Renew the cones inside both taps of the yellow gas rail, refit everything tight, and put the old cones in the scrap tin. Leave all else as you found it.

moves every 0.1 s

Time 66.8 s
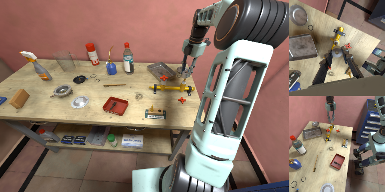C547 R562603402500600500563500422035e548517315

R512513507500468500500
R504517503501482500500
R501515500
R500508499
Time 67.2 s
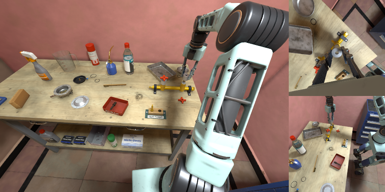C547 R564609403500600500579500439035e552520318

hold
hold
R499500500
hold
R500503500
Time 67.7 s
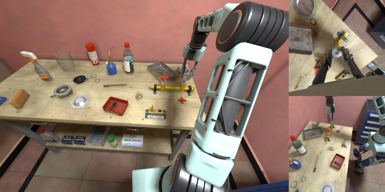C547 R564610403500600500579500438035e552520318

R500506500
R500509500
R500509500
R500510500
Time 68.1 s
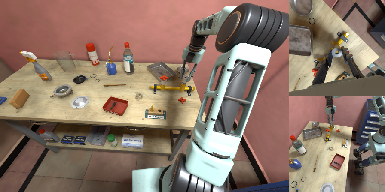C547 R564613403500600500579500438035e552520318

R500510500
R500509500
R500508500
R500507500
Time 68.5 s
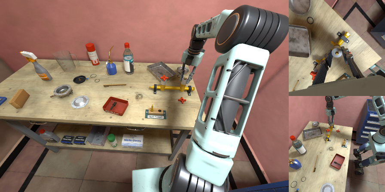C547 R564617403500600500579500438035e553521319

R500505500
R500503500
hold
hold
R499502500500525500500
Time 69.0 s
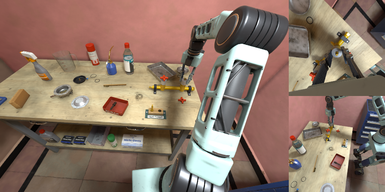C547 R564618403500600500579500438035e553522320

R499502500500550500500
R499502500500558500500
R499501500500559500500
R499501500500560500500
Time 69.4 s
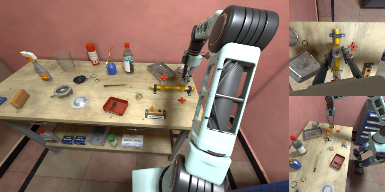C547 R564618403500600500510500400035e548521321

R499501500500560500500
R499501500500560500500
R499501500500559500500
R499501500500559500500
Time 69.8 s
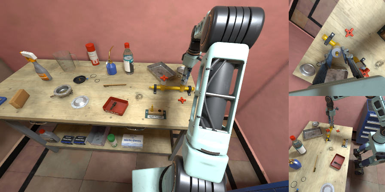C547 R564618403500600500428500431035e542521322

R500501501500559500500
R500501501500559500500e484503506
R500501501500559500500
R500501501500558500500
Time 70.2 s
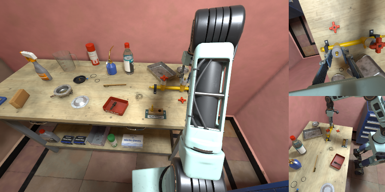C547 R564618403500600500401500513035e536521324

R500501501500559500500
R500501501500559500500
R500501501500559500500
R500501501500558500500
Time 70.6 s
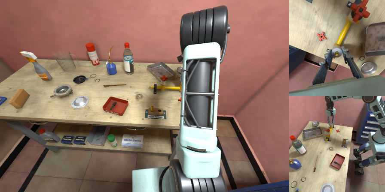C547 R563618403500600500439500579035e530523326

R500501500500559500500
R500500500500559500500
R501500500500559500500
R501500500500559500500
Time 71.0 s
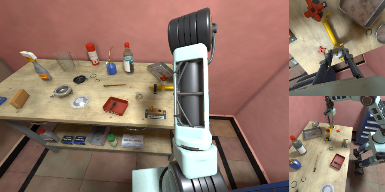C547 R563619403500600500524500597035e525525327

R500500500500559500500
R500500500500558500500
R500500500500555500500e485509507
R500500500500535500500
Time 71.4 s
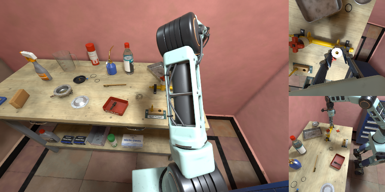C547 R563619403500600500594500534035e519528330

R500500500499515500500
R500500500499504500500
hold
hold
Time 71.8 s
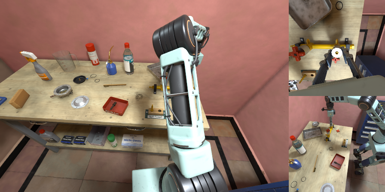C547 R563619403500600500598500521035e518529331

R500500500500500500510
hold
hold
hold
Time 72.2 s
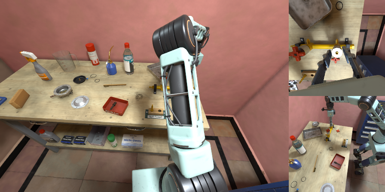C547 R563619403500600500598500521046e518529331

R500500500500487500500
R500500500500463500500
R501500499500446500500
R500500500500442500500
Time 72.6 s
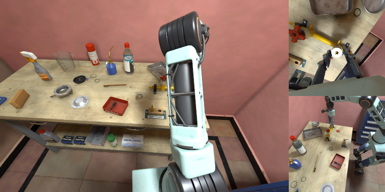C547 R564619403500600500570500572045e521527329

R500500500500442500500
R500500500500440500500
R500500500500441500500
R500500500500441501500
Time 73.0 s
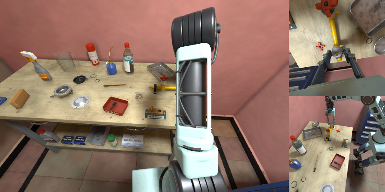C547 R563619403500600500487500599045e527524327

R500500500500442501500
R500499500500442500500
R499500500500441500500
R500501500500441500500
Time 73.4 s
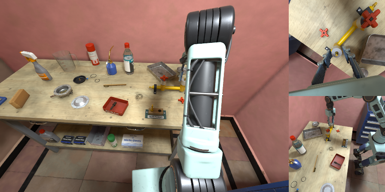C547 R563619403500600500421500561045e533522325

R501500500500441500500
R500499500500441500500
R499500500500441500500
R500501500500441500500e509499498
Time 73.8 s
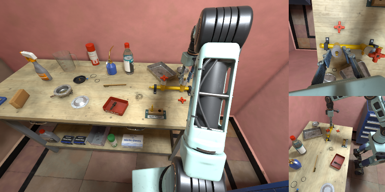C547 R563619403500600500406500466046e539521323

R500500500500442501500
R500500500500441500500
R501500500500442500500
R500500500500441500500
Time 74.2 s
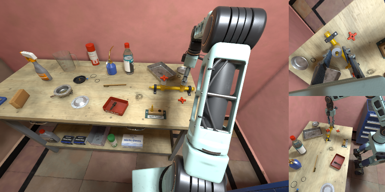C547 R564619403500600500468500405046e544521322

R500500500500441500500
R499500499500441500500
R500500500500441500500
R500500500500441500500
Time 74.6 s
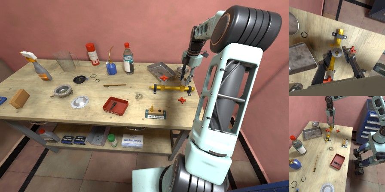C547 R564619403500600500554500416046e550521320

R500500500500454501460
R500500500500476501460
R500500500500492500460
R499500500500498500460
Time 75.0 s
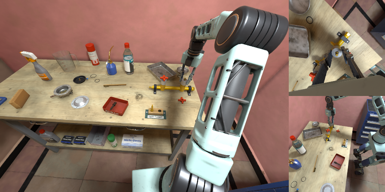C547 R564619403500600500579500439037e553522320

hold
hold
hold
hold
R499500500500525500500
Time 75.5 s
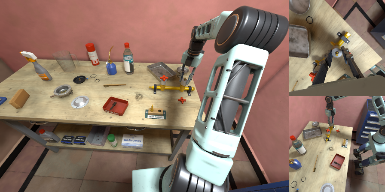C547 R564619403500600500579500439036e553522320

R499501500500550500500
R499501500500559500500
R499501500500559500500
R499501500500559500500
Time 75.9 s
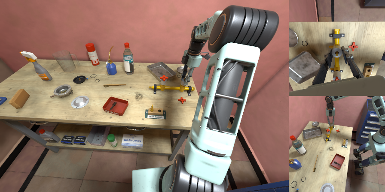C547 R564619403500600500509500400036e548521321

R499501500499559500500
R499501500499559500500
R499500500500559500500
R499501500500559500500
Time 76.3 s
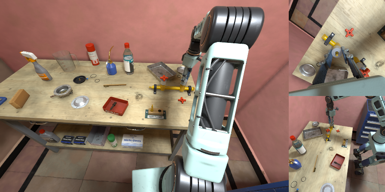C547 R563619403500600500427500431036e542521322

R500501501499558500500
R500500501500559500500
R500500501500559500500e484503505
R500500501500559500500
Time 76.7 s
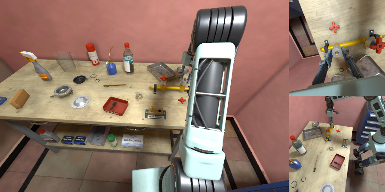C547 R563619403500600500401500513036e536522324

R500500501500559500500
R500500501500559500500
R500500501500559500500
R500500501500559500500
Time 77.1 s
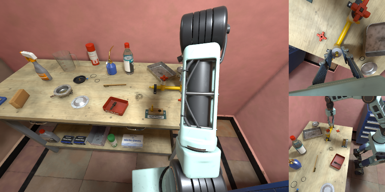C547 R563619403500600500448500586036e530523326

R500500500500559500500
R500500500500558499500
R500500500500560499500
R501500500500559500500
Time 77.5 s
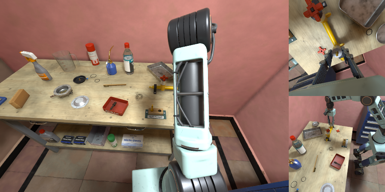C547 R563619403500600500535500594036e525525328

R501500500500558500500
R500500500499559500500
R500500500499555500510
R500500500499535500509e489507505
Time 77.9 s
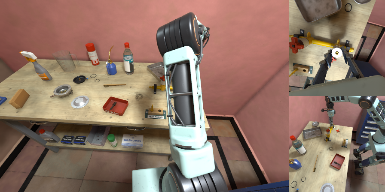C547 R563619403500600500594500533039e519528330

R501501500500514500500
R500501500500504500500
hold
hold
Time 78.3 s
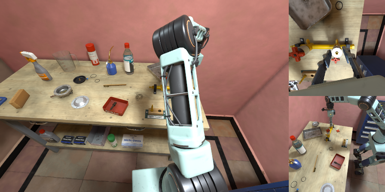C547 R563619403500600500598500520045e518529331

hold
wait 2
R500500500500475500500
R500500500500450500500
R500499500500442500500
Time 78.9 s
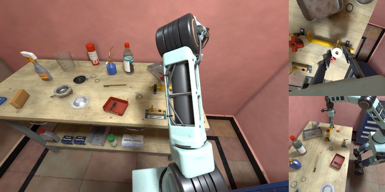C547 R563619403500600500584500555045e520527330

R500500500500441500500
R500500500500440500500
R500500500500441500500
R500500500500442500500
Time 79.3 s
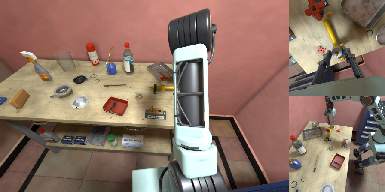C547 R563619403500600500509500600045e526524327

R500500500500441500500
R500500500500440501500
R500500500500441501500
R500500500500442500500
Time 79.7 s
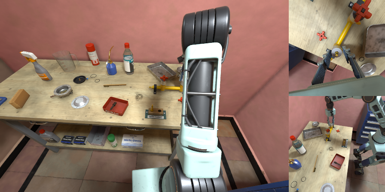C547 R563619403500600500428500570045e533522325

R500500500500441500500
R500500500500441500500
R500500500500441500500
R500500499500442500500e509499497
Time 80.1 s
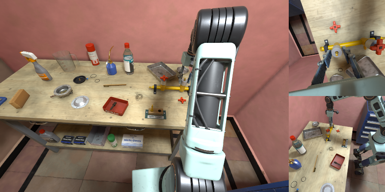C547 R563619403500600500400500498045e538521323

R500500500500442501500
R500500500500442501500
R501500500500441500500
R500500500500440500500
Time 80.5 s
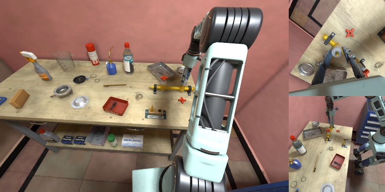C547 R564619403500600500448500415045e543521322

R499500500500441500500
R500500500500442500500
R500500500500441500500
R500500500500441500500
